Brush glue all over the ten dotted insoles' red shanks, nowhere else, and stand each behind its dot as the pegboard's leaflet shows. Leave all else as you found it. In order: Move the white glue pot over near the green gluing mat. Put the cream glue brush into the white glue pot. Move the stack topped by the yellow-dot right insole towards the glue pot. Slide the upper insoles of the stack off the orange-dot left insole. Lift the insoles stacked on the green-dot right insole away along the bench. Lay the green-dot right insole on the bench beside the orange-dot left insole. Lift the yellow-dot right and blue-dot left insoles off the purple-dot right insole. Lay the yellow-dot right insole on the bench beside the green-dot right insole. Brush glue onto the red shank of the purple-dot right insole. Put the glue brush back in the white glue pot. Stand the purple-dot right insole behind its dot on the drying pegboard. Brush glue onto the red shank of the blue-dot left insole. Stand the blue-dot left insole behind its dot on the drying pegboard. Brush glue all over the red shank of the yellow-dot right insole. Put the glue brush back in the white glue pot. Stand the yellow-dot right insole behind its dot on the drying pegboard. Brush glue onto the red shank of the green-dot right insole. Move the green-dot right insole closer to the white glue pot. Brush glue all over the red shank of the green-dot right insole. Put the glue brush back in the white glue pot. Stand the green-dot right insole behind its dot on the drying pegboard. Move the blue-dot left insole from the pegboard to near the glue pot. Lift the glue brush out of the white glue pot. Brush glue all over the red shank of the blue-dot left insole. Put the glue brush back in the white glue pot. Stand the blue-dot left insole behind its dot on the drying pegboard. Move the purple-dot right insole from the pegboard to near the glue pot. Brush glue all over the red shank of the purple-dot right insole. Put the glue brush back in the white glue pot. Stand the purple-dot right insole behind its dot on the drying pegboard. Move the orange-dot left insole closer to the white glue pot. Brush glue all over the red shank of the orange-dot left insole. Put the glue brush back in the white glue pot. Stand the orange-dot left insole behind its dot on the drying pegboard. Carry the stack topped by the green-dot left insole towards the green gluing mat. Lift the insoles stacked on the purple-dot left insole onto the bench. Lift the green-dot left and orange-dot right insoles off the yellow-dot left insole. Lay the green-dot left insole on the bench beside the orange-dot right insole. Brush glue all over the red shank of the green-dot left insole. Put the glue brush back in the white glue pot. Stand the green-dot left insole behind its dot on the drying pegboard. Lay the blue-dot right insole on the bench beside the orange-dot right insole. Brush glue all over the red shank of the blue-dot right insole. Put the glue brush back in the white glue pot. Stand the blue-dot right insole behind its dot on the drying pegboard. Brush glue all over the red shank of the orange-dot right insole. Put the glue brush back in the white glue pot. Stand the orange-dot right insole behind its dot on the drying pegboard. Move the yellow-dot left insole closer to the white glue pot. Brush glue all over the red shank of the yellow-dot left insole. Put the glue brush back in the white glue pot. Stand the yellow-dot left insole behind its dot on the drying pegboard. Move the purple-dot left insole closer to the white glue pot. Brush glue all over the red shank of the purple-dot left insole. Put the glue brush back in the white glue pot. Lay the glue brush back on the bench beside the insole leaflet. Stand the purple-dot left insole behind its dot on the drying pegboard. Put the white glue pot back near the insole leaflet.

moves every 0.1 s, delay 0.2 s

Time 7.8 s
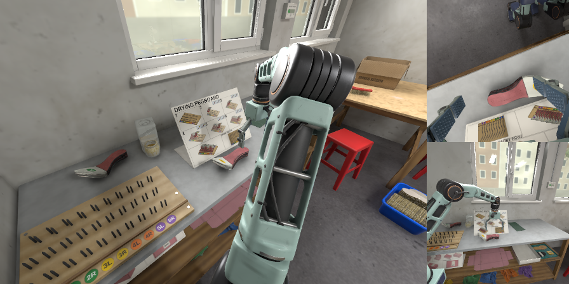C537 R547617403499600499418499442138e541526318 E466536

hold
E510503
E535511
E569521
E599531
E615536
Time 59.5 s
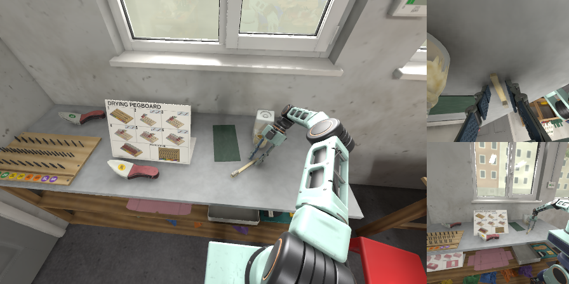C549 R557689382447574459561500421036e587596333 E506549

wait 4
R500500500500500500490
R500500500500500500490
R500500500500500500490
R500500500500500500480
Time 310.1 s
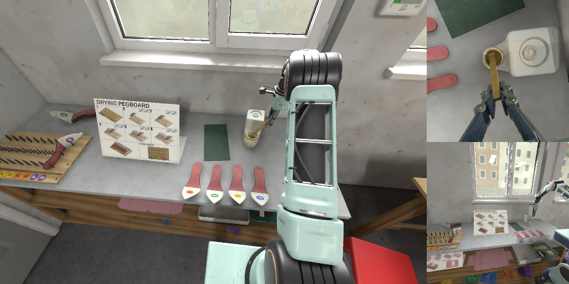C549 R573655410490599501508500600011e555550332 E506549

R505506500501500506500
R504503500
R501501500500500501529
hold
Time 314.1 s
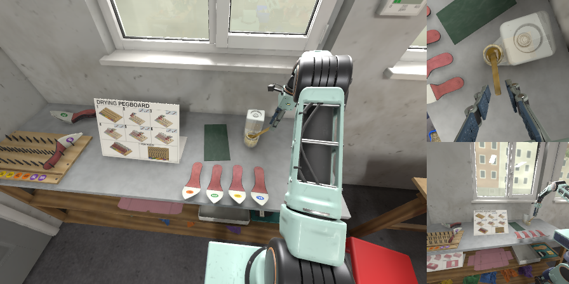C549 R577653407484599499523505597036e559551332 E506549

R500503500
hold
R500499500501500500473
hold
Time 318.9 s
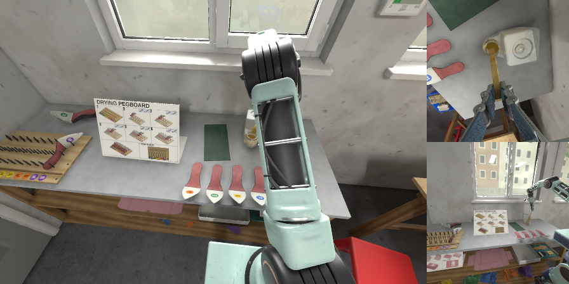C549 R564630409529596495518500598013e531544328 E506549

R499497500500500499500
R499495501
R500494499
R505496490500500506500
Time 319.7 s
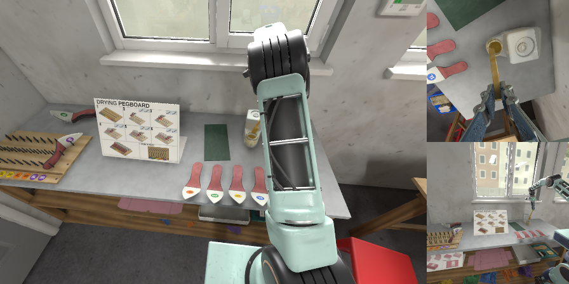C549 R565628407525597495518501598013e534539324 E506549

R515520470503500519500
R515521470503500519500
R515521470502499519500
R516523471502499519500
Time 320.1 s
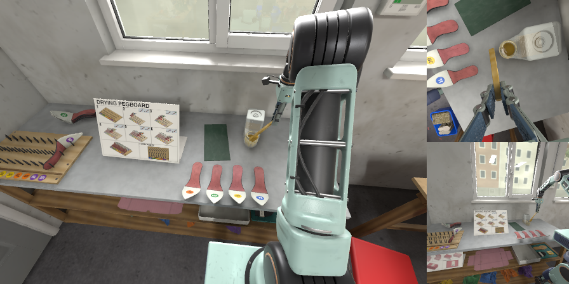C549 R572634394499600498516502599013e548530317 E506549

R516525470503499519500
R516526470503499518500
R515527470503499518500
R515530470503500518500
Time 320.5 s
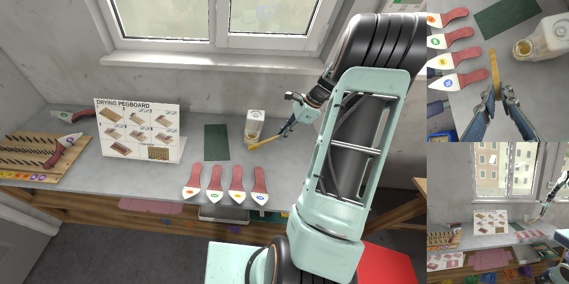C549 R580645379466594502514502599013e565531314 E506549

R516531470503500518500
R516532469503499519500
R517534470503499519500
R516535470503500518500
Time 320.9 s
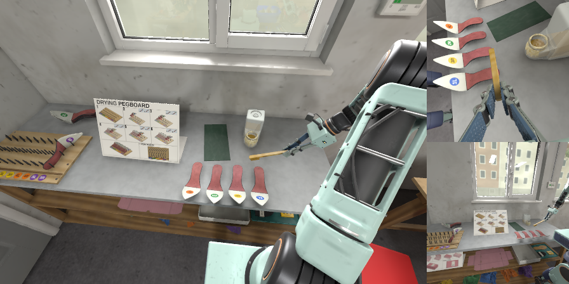C549 R587658367442581506513502599013e585540313 E506549

R515535472504500517500
R511528478503500513500
R508520485501500508500
R503510493501500503500
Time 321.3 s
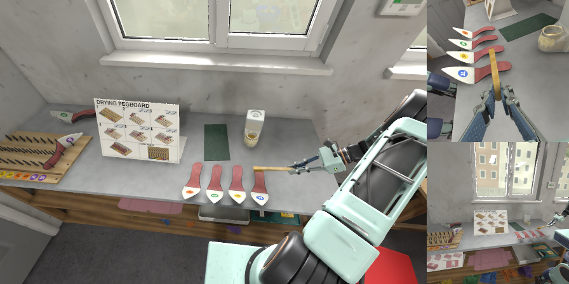C549 R594672354422561509512501599013e605562311 E506549

hold
hold
hold
hold
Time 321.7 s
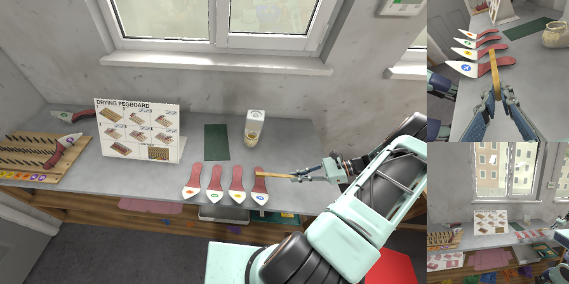C549 R596678350417555510512500599013e611570309 E506549

hold
hold
hold
R501503503499500501500
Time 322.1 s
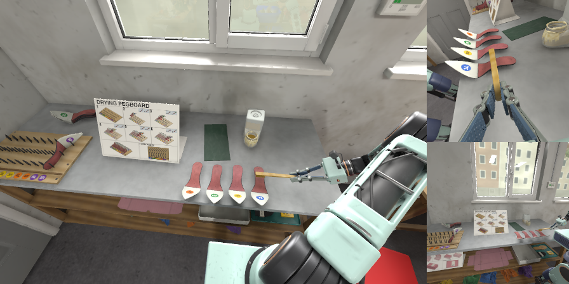C549 R596678350417555510512500599013e610570309 E506549

R502506507
R502507508499500500500
R502507507
R501510504499500500500
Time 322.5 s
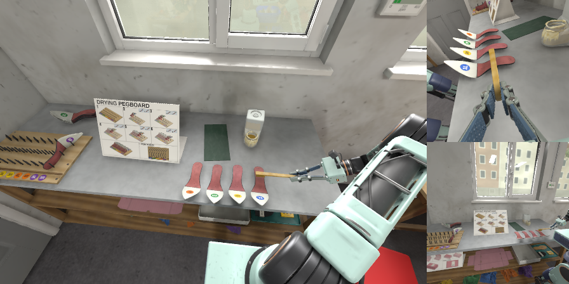C549 R596679351417555509512501599013e611573310 E506549

R501512503499501500500
R500508502496501500500
R501501505493500500500
R502501512489500500500
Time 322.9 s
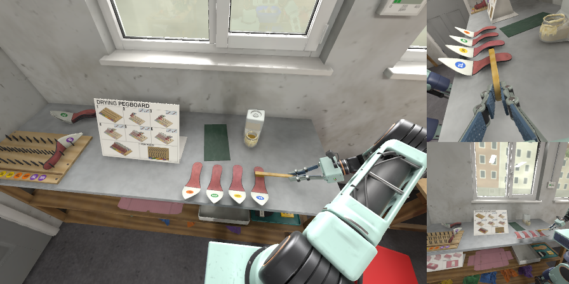C549 R597684353417555509512503599013e611578312 E506549

R502503519488500500500
R502504520491500500500
R501504518495500500500
R502504516
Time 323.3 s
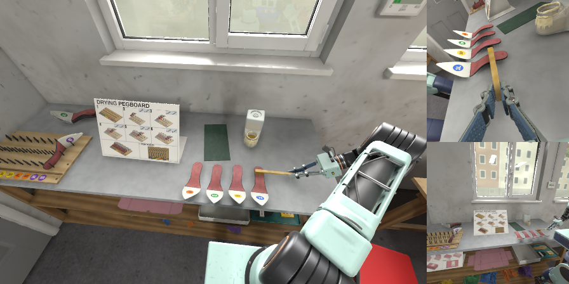C549 R597684358417555500512517598013e608585316 E506549

R502504517
R502504516502501499500
R502502512504500499500
R501496499508500499500
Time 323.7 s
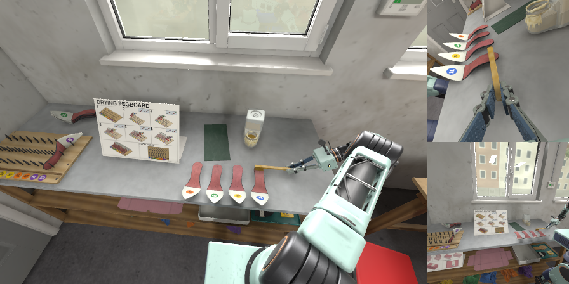C549 R598686366417555497511522597013e606594319 E506549

R498491483512501499500
R497489467514501498500
R495492457514499497500
R495498460514499498500
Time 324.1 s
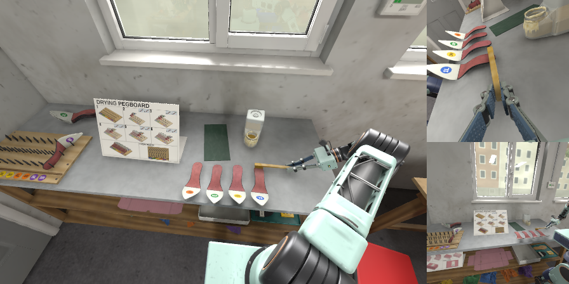C549 R598685366418556505513510599013e607587317 E506549

R496503468515499498500
R498505476513499498500
R498504481511499498500
R498505483510500498500
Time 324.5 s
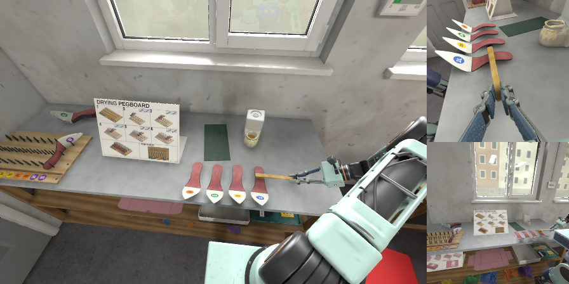C549 R596684349420557518513487598013e613571306 E506549

R499505484508500498500
R499504484
R498503485500500499500
R497503486495500500500
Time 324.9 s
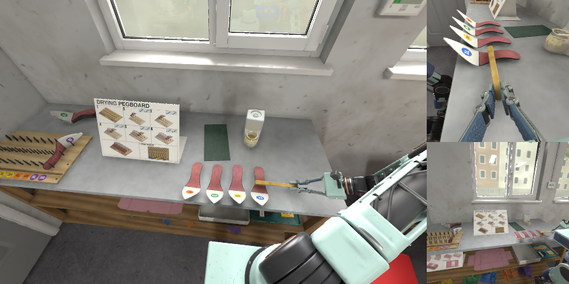C549 R596686341421556527512471595013e618569298 E506549

R498502490491500501500
R500496503489499502500
R503491516488499502500
R504490529487500502500
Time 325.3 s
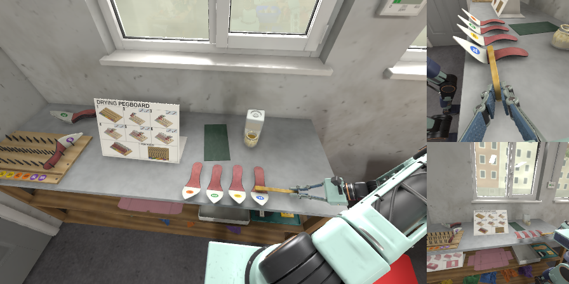C549 R595687336422557525512475596013e617567298 E506549

R504493536486500502500
R504497535486500501500
R503501532487500501500
R503503526487501501500
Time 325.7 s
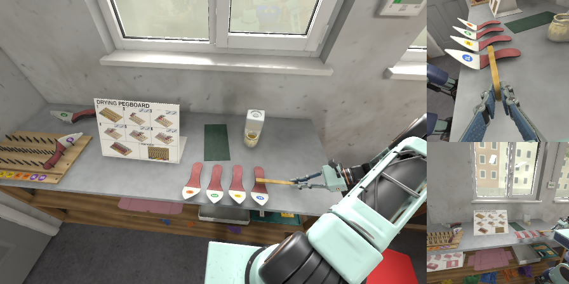C549 R596684344420558513512494599013e611570308 E506549

R502504521488501501500
R502504519492501500500
R502504518496500500500
R502504517498500500500
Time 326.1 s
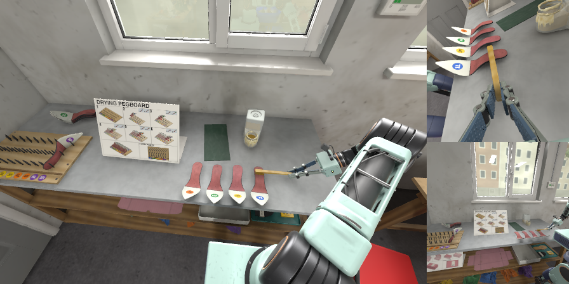C549 R597684358419559499511518598013e606582317 E506549

R502504516
R502504515502501499500
R501503512504501499500
R500496500509500499500
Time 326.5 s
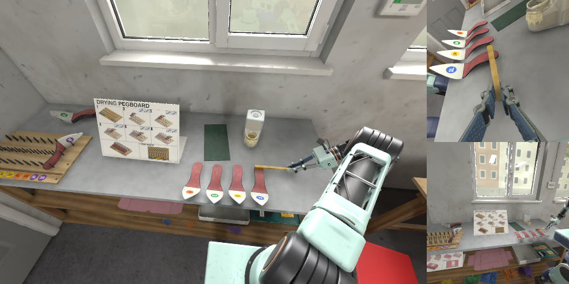C549 R598686365419559496511522597013e605591320 E506549

R498490484513500498500
R497489467514500498500
R495492457514500498500
R495498460514500498500
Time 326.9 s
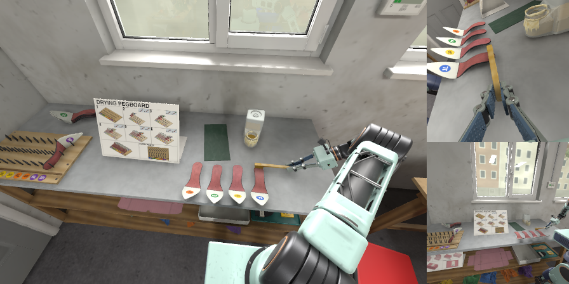C549 R598685366420560504512509599013e606584318 E506549

R497503470513499498500
R499504484508499499500
R500501495
hold
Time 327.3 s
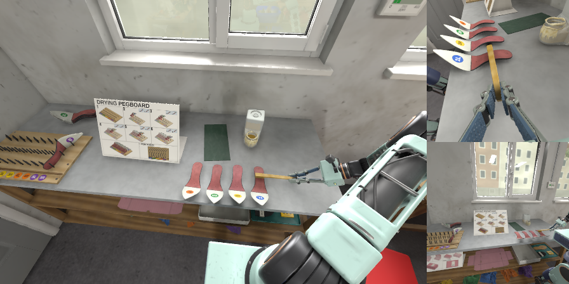C549 R596684350422561518513488598013e612568307 E506549

hold
hold
hold
hold
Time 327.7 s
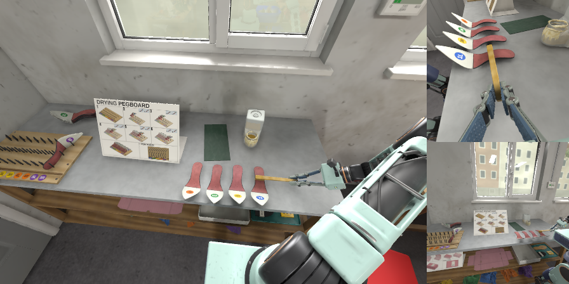C549 R596684348422560519512485598013e613568305 E506549

hold
R499502492505500499500
R498504484509500498500
R498504482510500498500
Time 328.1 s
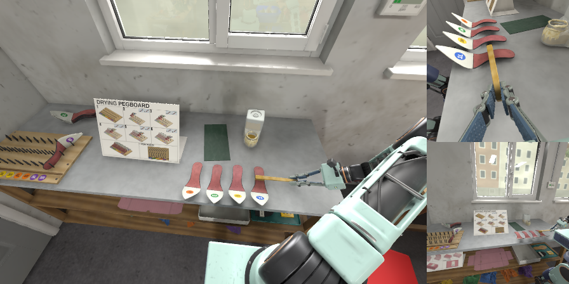C549 R596684348422560519512485598013e612568306 E506549

R499504483509500498500
R498504484
R498504485500500499500
R498503487495500500500
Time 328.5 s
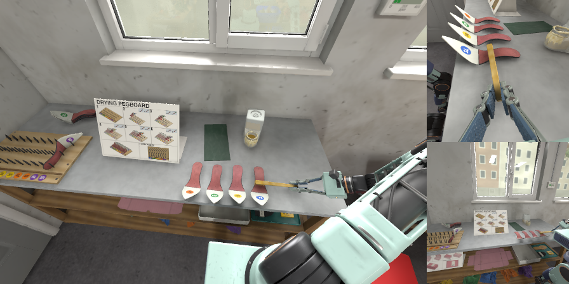C549 R596685342424559526512473596013e617565298 E506549

R498501491491500501500
R500496503489499502500
R502491516488499502500
R504490528487500502500
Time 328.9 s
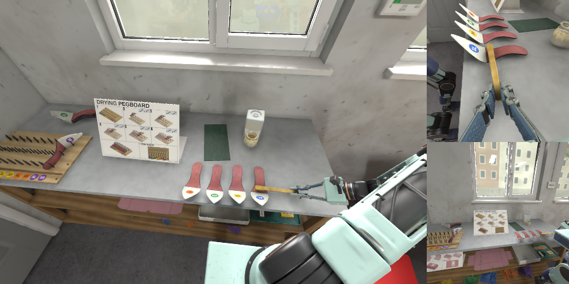C549 R595687336424560525512475596013e616564298 E506549

R505493535486500501500
R504497536486500502500
R503501532487500502500
R503503526487501501500
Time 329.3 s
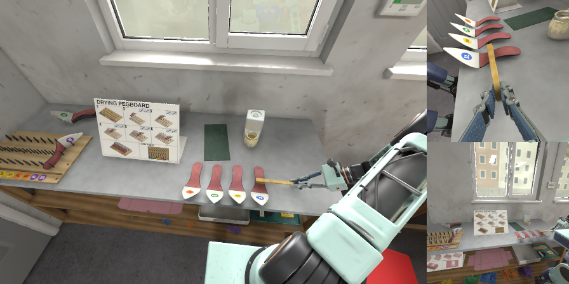C549 R596683346423563511512497599013e610567309 E506549

R502504522488501500500
R501504519492500500500
R502504517496500500500
R502504517498501500500
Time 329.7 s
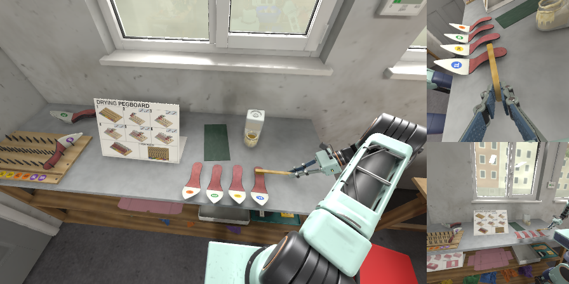C549 R597684359422562498511518598013e605579318 E506549

R502504516500501499500
R502504515502500499500
R502503512504500499500
R500497500508500499500
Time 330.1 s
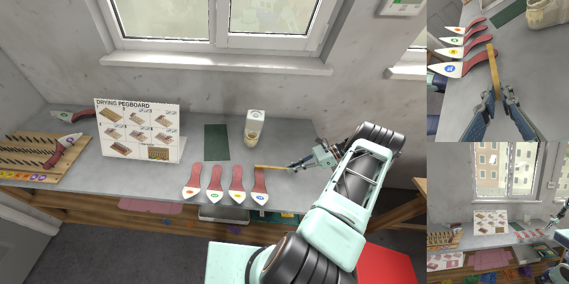C549 R598686366422562495511522597013e603587321 E506549

R498490484512501499500
R497488467514501498500
R495492457515500498500
R495498460515499498500
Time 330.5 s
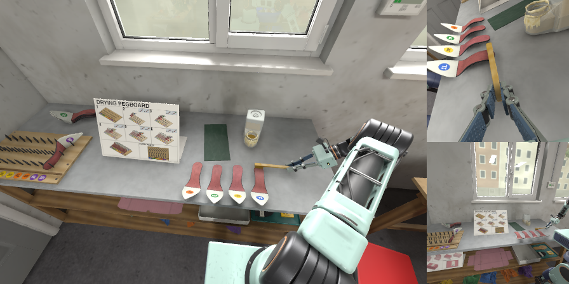C549 R598685366423564503512510599013e605581318 E506549

R496503468514499498500
R498506475512499498500
R498505480511499498500
R498504483510500498500
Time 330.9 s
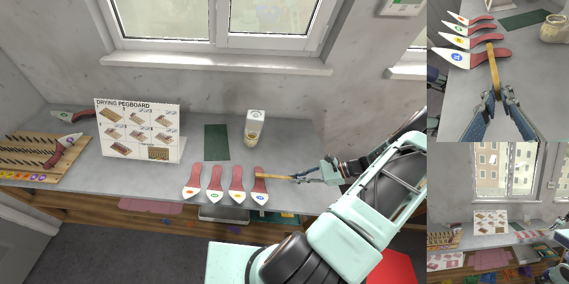C549 R596683349425564518512487598013e611565306 E506549

R499504484508500498500
R498505484
R497505485
R497504487495500500500
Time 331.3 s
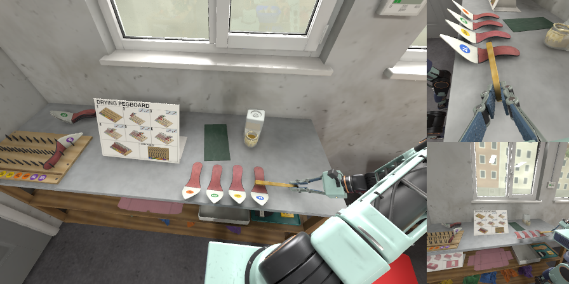C549 R596685341427563528512472595013e615562298 E506549

R499501490491500500500
R500495502489500501500
R503490516488500502500
R505490529487499502500
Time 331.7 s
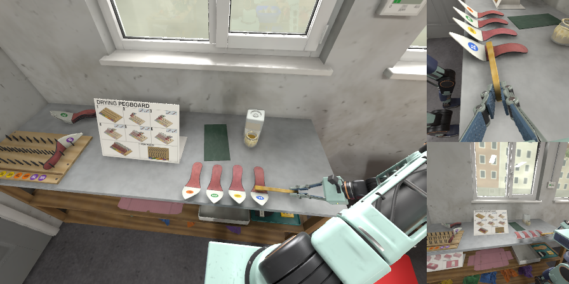C549 R595687336427564525512475596013e615561298 E506549

R504493536486500502500
R503497536486500502500
R503501532487500501500
R503504526488501501500
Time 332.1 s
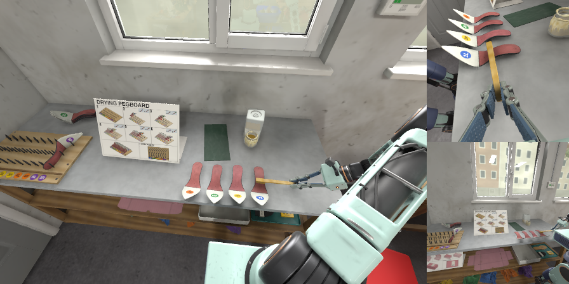C549 R596683346425566511512497599013e608564309 E506549

R502504522488501501500
R502504519491500500500
R502504518495500500500
R502504517
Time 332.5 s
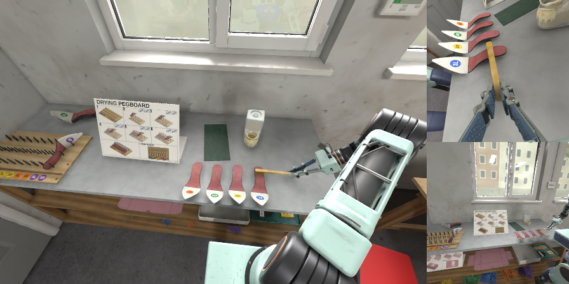C549 R597684358424565497511517598013e604576319 E506549

R502504516501500499500
R502503515502500499500
R501502512504501499500
R500496499508501499500
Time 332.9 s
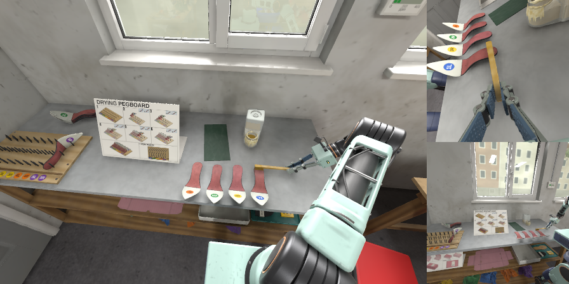C549 R598685365425565494511522597013e602585322 E506549

R499490483512500498500
R497489467514500498500
R495492457514500498500
R495499460514499498500
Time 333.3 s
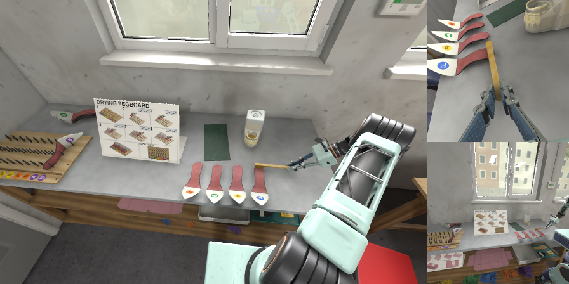C549 R598685367426567500512513598013e603577319 E506549

R496504467515499498500
R497505475513499498500
R499504480511500498500
R499504483509500498500
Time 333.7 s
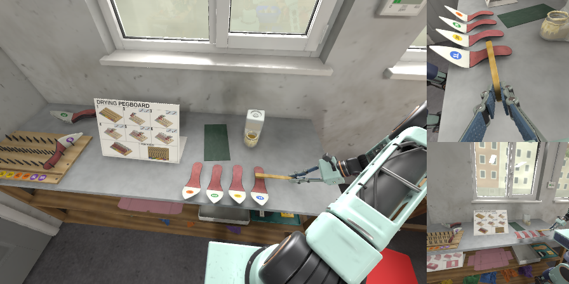C549 R596683349428568518512487598013e609562307 E506549

R498505483508500499500
R498505485505500499500
R498505485501500499500
R498503487495500500500
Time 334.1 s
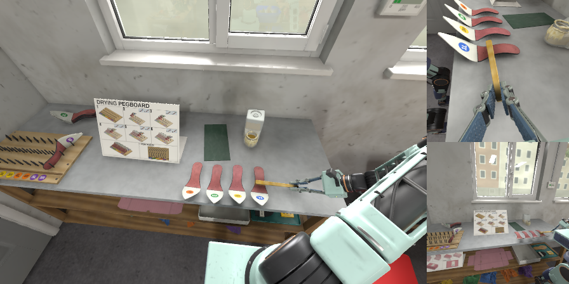C549 R596685342430566527512473596013e614559298 E506549

R498501490490500501500
R500495503488500501500
R502491516488499502500
R504490529487499502500
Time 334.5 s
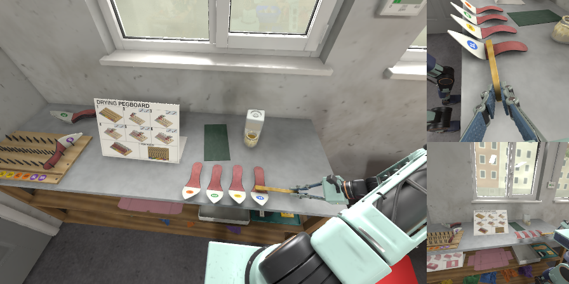C549 R595686335431568525512477597013e614559298 E506549

R505492537486500502500
R503497536487500502500
R502501529488500501500
R501502517492501500500
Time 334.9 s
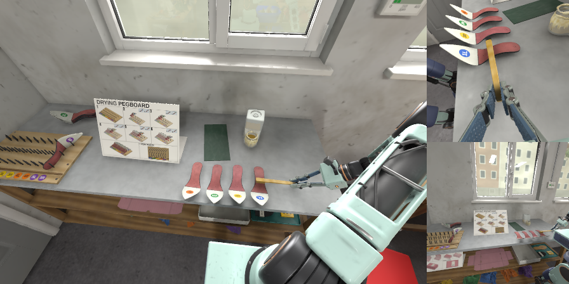C549 R596683346429569510512497599013e607561309 E506549

R501501505
hold
hold
hold
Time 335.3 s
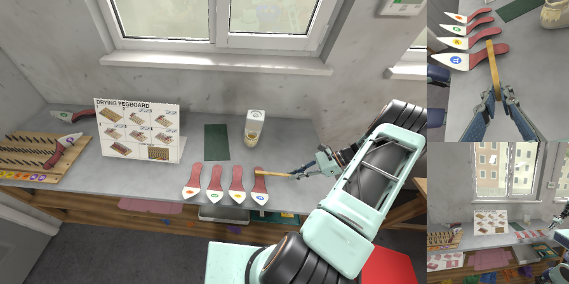C549 R597683355428570502512510599013e603567316 E506549

hold
hold
hold
hold
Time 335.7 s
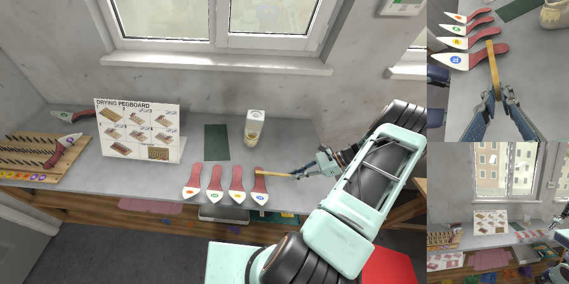C549 R597683355428570502512509599013e603567316 E506549

hold
hold
R501502509495500501500
R502503518490500501500
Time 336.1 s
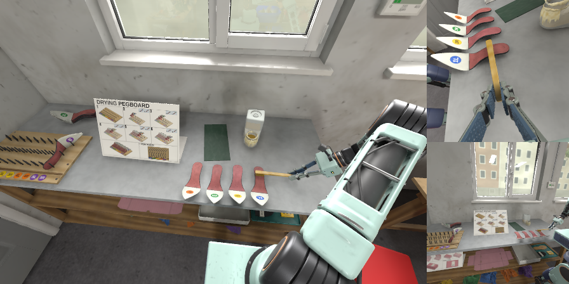C549 R597683355428570502512509599013e603567316 E506549

R502504521491500500500
R501504519495500500500
R502504517498500500500
R502504516
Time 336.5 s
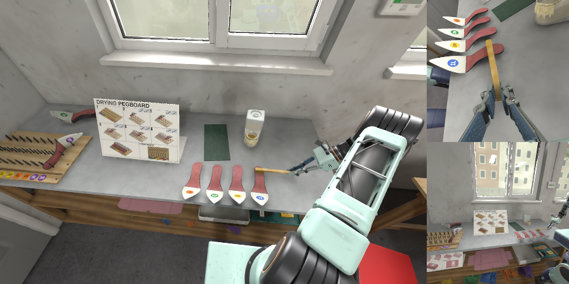C549 R598684360428569494511520597013e601575320 E506549

R502504515502501499500
R501502512504500499500
R500496500508500499500
R498490484513501498500
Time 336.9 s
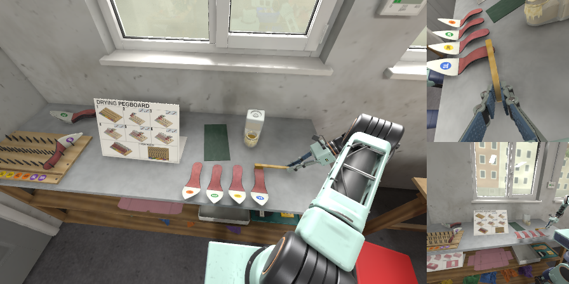C549 R598686367428569493511522597013e600582323 E506549

R497489466515501498500
R495492456514500498500
R495498460514499498500
R496503467514499498500e511480475
